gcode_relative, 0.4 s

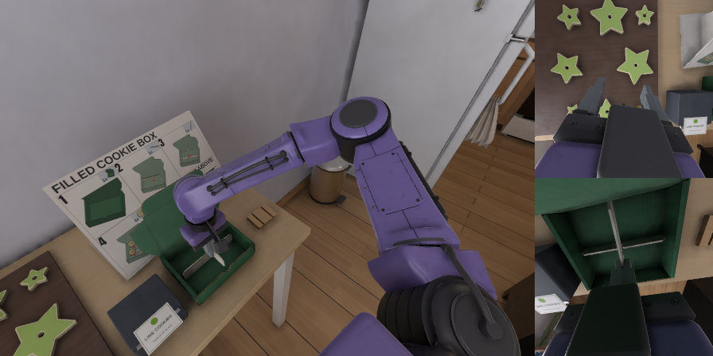R 480 -147 76, 0 0 -100, 17 -98 0, 2. L 477 291 188, 47 0 -88, 0 -100 0, 66. Base. Head -38 44. Camera 115 -50 669, 57 -44 -69, -61 -79 0

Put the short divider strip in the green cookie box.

T1 G91 G1 X0.3 Y0.0 Z-25.3 A0.0 B0.0 C0.0 S4.4
